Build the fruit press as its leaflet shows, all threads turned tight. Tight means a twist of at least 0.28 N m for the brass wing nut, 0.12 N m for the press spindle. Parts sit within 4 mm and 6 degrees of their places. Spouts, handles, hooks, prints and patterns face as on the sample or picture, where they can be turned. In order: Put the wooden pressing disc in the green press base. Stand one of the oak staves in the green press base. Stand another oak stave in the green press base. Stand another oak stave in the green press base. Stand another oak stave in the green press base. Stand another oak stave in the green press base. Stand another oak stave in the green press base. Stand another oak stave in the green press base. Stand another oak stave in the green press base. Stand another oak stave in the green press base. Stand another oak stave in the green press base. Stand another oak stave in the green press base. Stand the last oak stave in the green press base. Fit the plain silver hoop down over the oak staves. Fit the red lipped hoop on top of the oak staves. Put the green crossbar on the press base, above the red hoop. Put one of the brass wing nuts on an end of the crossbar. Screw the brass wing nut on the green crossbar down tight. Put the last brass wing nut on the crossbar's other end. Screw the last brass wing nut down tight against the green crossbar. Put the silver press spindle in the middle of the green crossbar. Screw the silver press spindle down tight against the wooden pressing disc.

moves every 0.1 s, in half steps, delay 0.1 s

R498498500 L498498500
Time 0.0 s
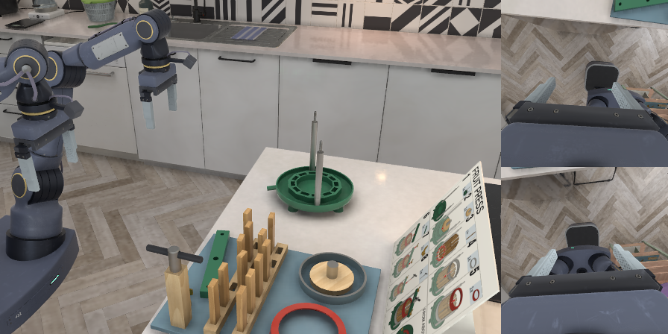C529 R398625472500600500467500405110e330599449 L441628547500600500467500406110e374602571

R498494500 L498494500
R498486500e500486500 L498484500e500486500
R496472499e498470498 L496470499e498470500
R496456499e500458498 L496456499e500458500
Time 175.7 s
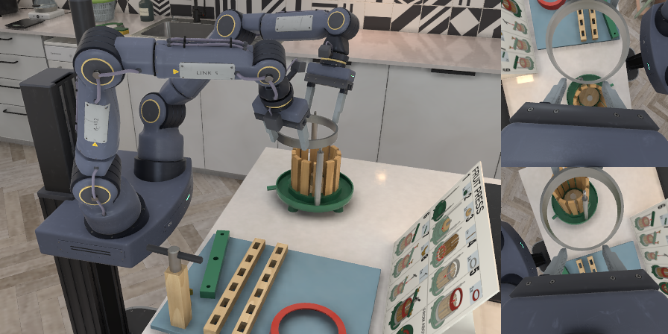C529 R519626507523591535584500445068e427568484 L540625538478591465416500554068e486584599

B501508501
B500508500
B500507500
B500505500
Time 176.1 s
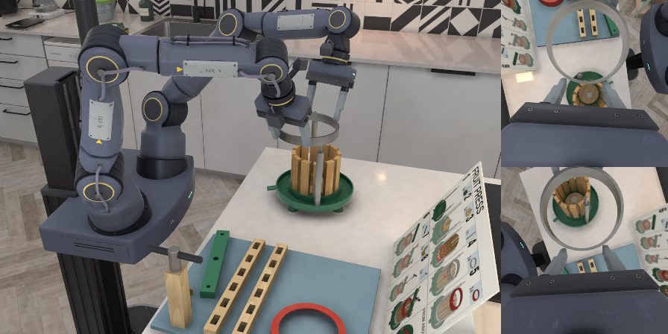C529 R520626510523591535584500445068e428568487 L541625542478591465416500554068e488584602

B501503500
hold
hold
B500502500
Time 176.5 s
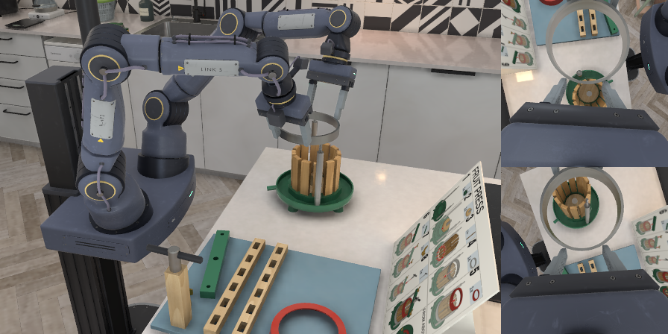C529 R521626511523591535584500445068e429568489 L542625543478591465416500554068e488584604

B500504500
B500506500
B500507501
B501508501
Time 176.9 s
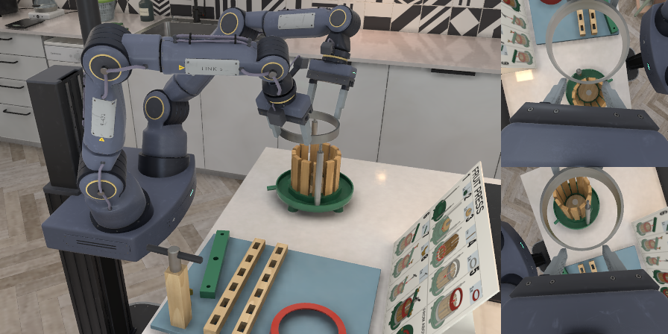C529 R521626513523591535584500445068e429568490 L542625544478591465416500554068e488584605

B501509500
B501510500
B501511500
B501511500
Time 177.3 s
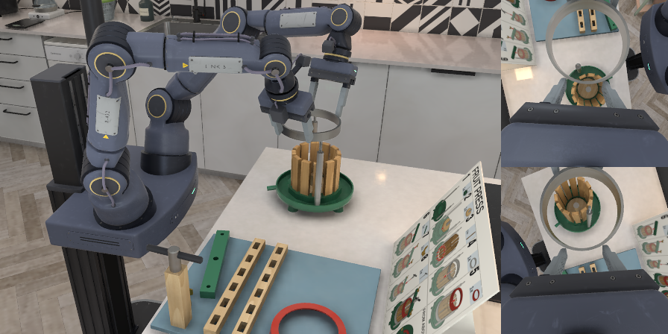C529 R522626516523591535584500446068e430568494 L543625548478591465416500554068e490584609

B501511500
B501510500
B501509500
B500509500
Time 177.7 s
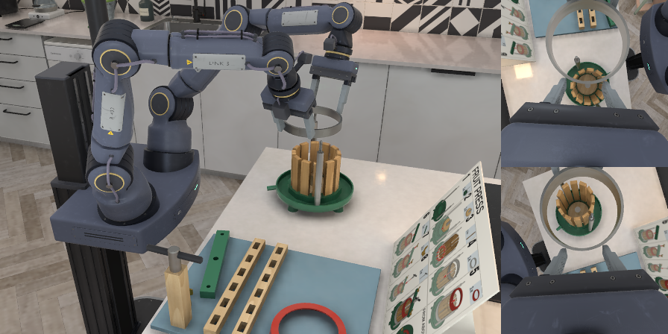C529 R524626521523591535584500446068e432568498 L545625552478591465416500554068e491584613

B500508501
B500506500
B501504500
R500498503
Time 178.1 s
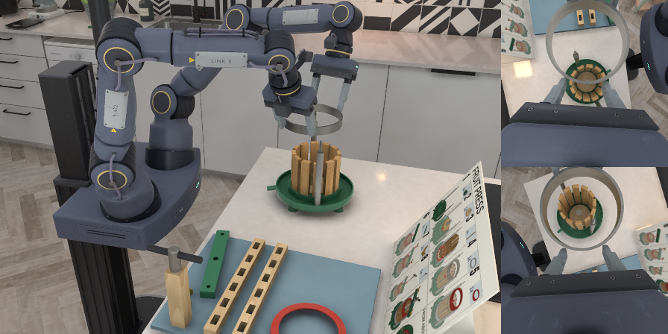C529 R525626524523591535584500446068e433568501 L545625555478591465416500554068e492584616

B500501500
B500501500
B500503500
B500505500
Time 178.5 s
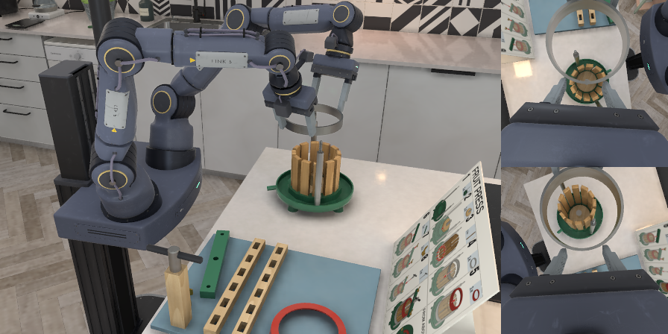C529 R525626524523591535584500446068e433568502 L546625556478591465416500554068e492584617

B500506500
B501507500
B501508500
B501510500
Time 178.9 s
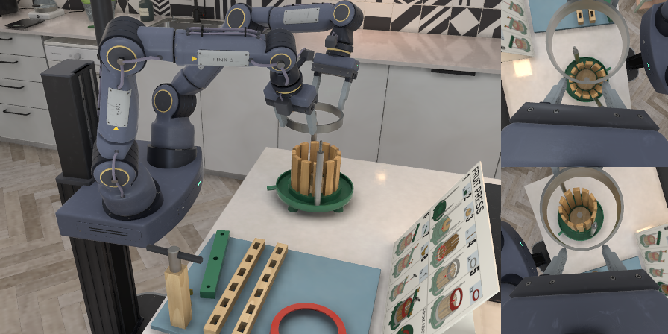C529 R526626526523591535584500446068e434568504 L546625558478591465416500554068e493584619

B501510501
B501511501
B501511500
B501511500
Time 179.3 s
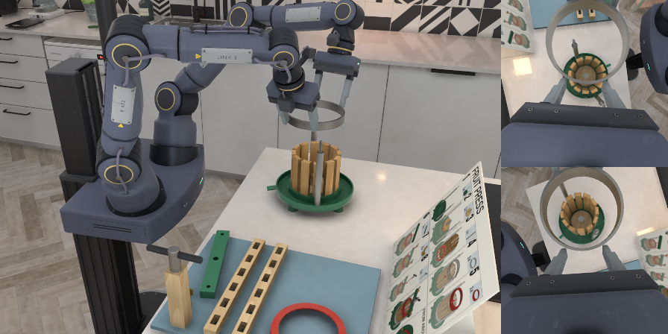C529 R527626531523591535584500446068e435568508 L548625562478591465416500554068e494584623

B501510500
B501509500
B500508500
B500507500
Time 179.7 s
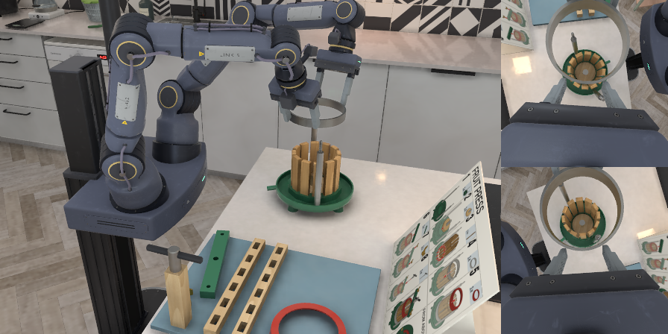C529 R529626534523591535584500446068e436568512 L549625566478591465416500554068e496584627

B500506500
B501504500
hold
B500501500
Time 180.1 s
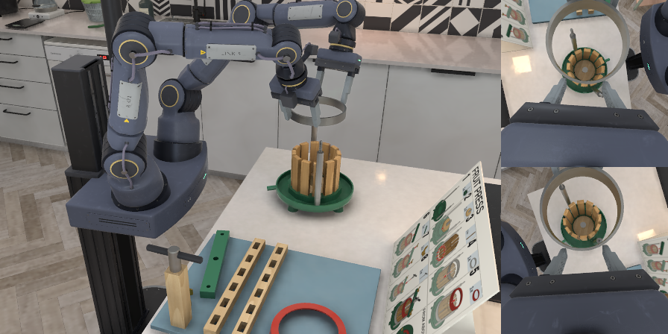C529 R529626537523591535584500446068e437568514 L550625569478591465416500554068e496584629

B500502500
B500505500
B501507500
B501509500
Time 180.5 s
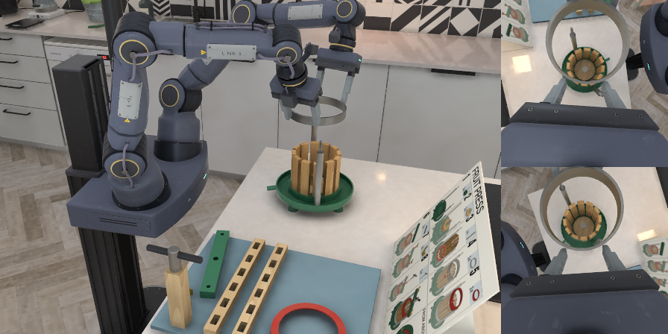C529 R529626537523591535584500446068e437568515 L550625569478591465416500554068e497584630

B501509501
B500510501
B501509500
B501509500
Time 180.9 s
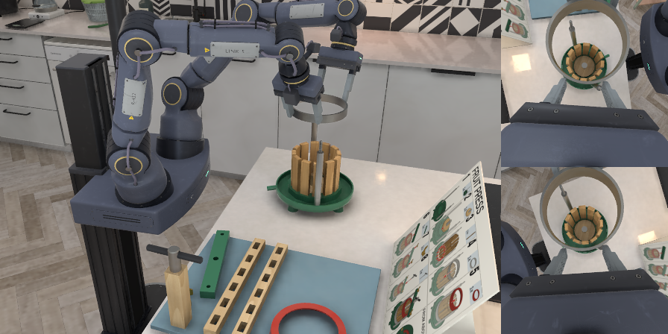C529 R531626542523591535584500446068e439568519 L551625573478591465416500553068e498584634

B501507500
B500505500
hold
hold
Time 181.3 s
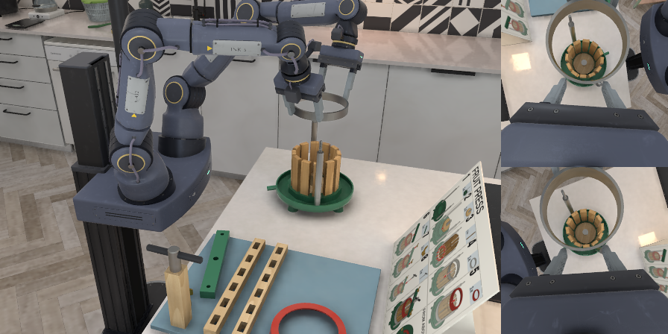C529 R532626544523591535584500446068e440568521 L552625576478591465416500554068e499584636

hold
hold
hold
R496502507501506499500 L496502493499508501500
R491508508501516499500 L500508489499516501500
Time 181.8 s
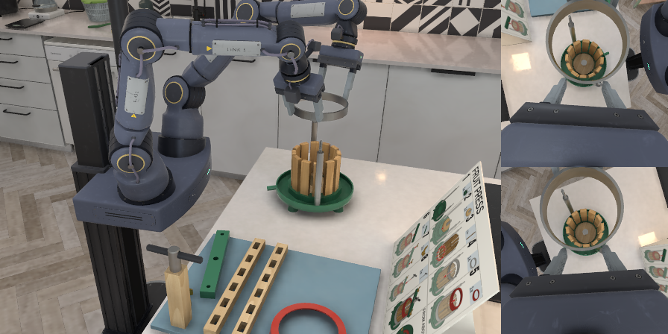C529 R532626544523591535584500446068e440568521 L552625576478591465416500554068e499584637

R487514512501526499500 L506516480499528501500
R484522515501534499500 L509522478497536500500
R484530515500534497500 L508532476497536500500
R487536515501530499500 L505538479499532501500
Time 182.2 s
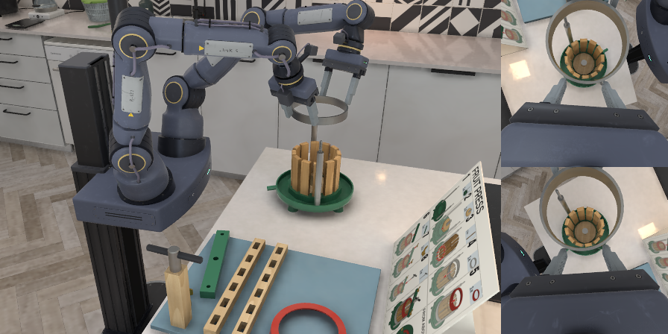C529 R529629545528591531574500433068e435567522 L555629573473591469426500567068e504591630

R493542512501522499500 L501544483499524501500
R497548508501514499500 L499552487499516501500
R498550507501508499500 L496554493499510501500
R500554506 L493556496
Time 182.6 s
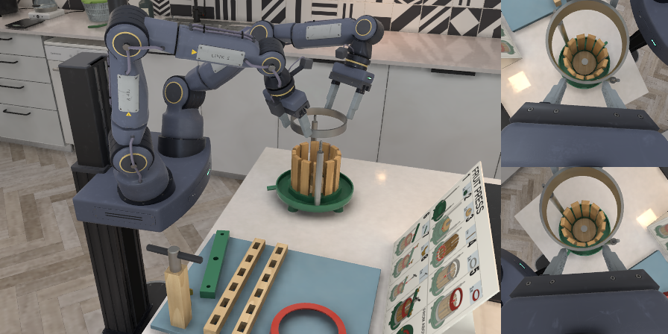C529 R527638547533591526562500422068e432566522 L557638570468591474437500578068e509598625

R501556504 L492556497
R503552503 L492552497
R503540503 L492540497
R501526504 L492528497
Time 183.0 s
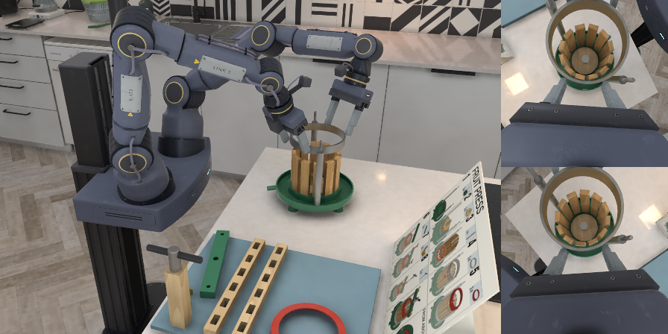C529 R527650547533591525561500421068e435567522 L557649570467591475439500579068e510599627

R501512504
L492502497
hold
R503498503
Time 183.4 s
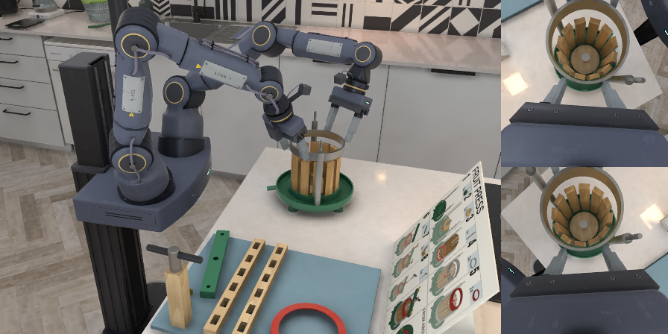C529 R527653547533591525561500420068e437567522 L557653570467591475439500579068e510599628

L492500497
R503504506 L492504500
R503510506 L492510500
R503520506 L492520500
R504526504 L492528497
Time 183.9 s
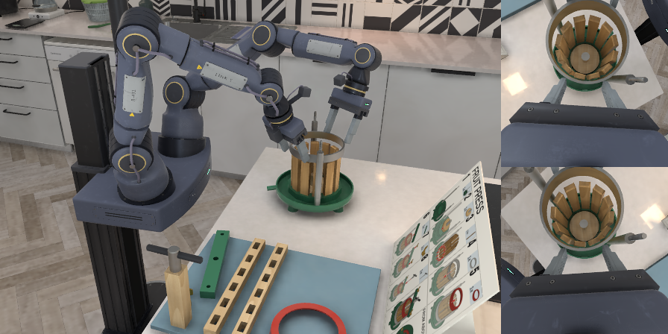C529 R527655547533591525561500421068e437567522 L557655570468591475439500579068e510599628

R503530503 L492532497
R503532503 L492534497
R501532504 L492534497
R503532506 L492534497
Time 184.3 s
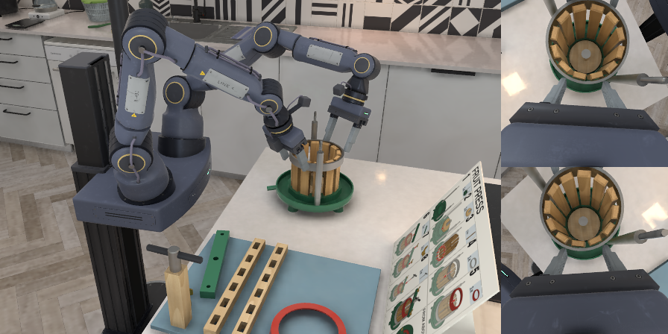C529 R527662547533591525561500421068e441568522 L557662570468591475439500579068e511600629

R503532506 L492534497
R504534504 L492536497
R503532503 L492532497
R503532503 L492534497
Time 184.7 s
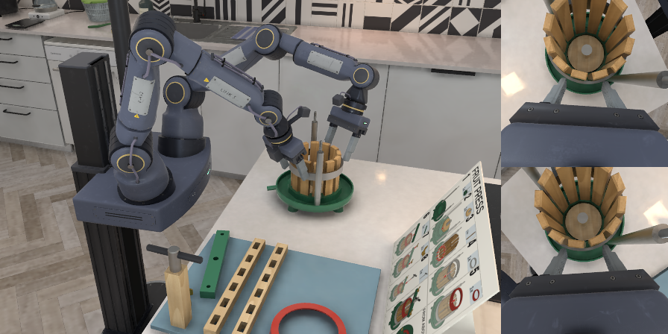C529 R527670548533591525561500420068e444569522 L557669570468591475439500579068e512602629

R503530503 L492534497
R503532503 L492534497
R503534503 L492534497
R503532503 L492534497
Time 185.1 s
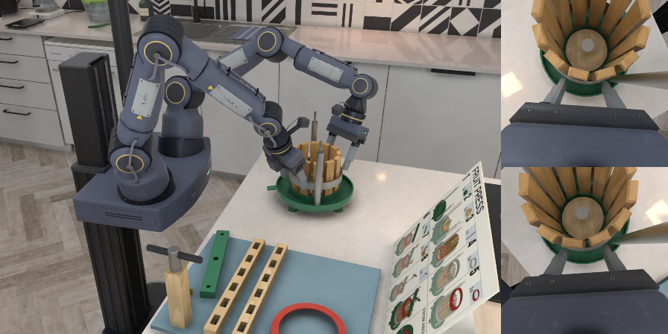C529 R527677547533591525561500420068e449571522 L557676570468591475439500579068e514604630

R504526504 L492528497
R501520504 L492520497
L492510497
R503500503
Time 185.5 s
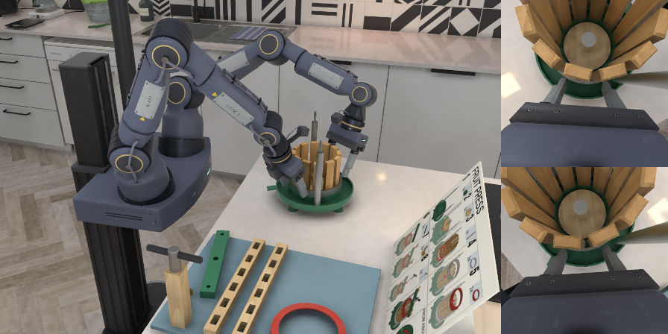C529 R527682548533591525561500420068e453573521 L557682570468591475439500579068e515606629

R504498504500500497500
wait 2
R497490500500500497462 L494494500
R490480493 L500484506
R481468474 L507472516499500501500
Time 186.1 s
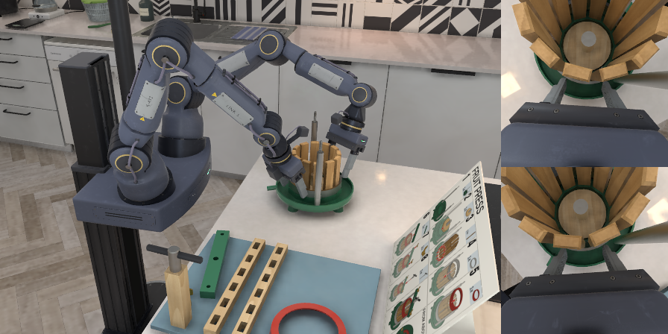C529 R527682547533591525561500420068e453573521 L557682570467591475439500579068e515606629

R473464454500500500500 L509462527499498501500
R474472428498498504500 L504454537500490500500
R478486409497496508500 L496450545500482500500
R484496392497496511500 L488448555500474500500
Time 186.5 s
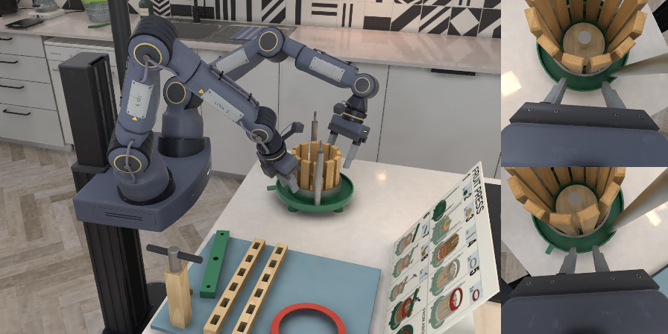C529 R523676539533591525561500421030e444571517 L559675575467591473437500578068e514603633

R485502388494496514500e506510480 L481448562500468500500
R484504386492494515500e516514482 L475446564500460500500
R484502386492492515500e522516480 L471444568500454500500
R484504386492494515500 L468446565500454500500
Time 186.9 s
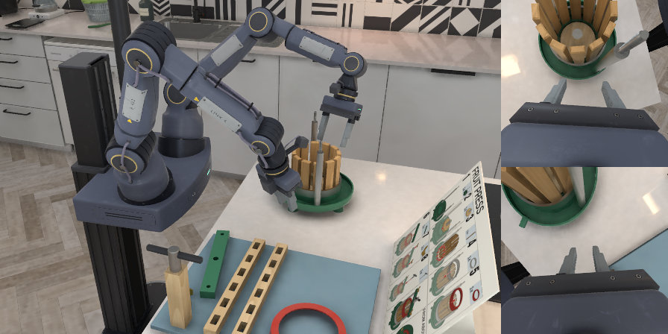C529 R520676516524594523564503423030e444573512 L556664587475591467421501561068e505590645

R487504384492494515500 L468446565500454500500
R485504385492494515500 L465446565501454501500
R487504384491494514500 L462444565501454501500
R484502383491494514500 L458446564501452501500
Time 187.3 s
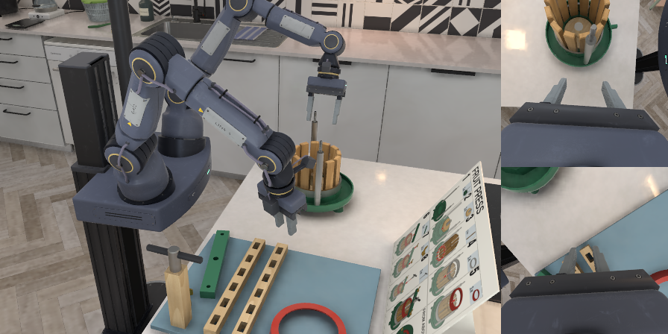C529 R517677492512597520567507426030e449577507 L549653600487591460405501532068e489578657

R484502383491494514500 L457446562501452499500
R487502386491494514500 L453446555501456499500
R487504384491494514500 L447446552500458500500
R487504384491494514500 L445452543501464501500
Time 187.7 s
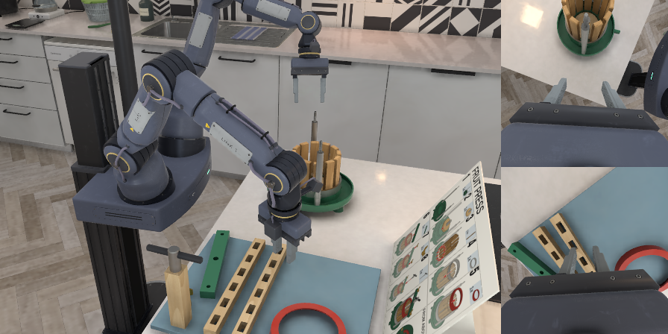C529 R514677468501599514569509429030e456585500 L541642613501591459400501499068e469569665

R487504389493496512500 L448458535501470501500
R489510403494496508500 L451464527501480501500
R493518425 L458472523500490500500
R496524455 L470482515
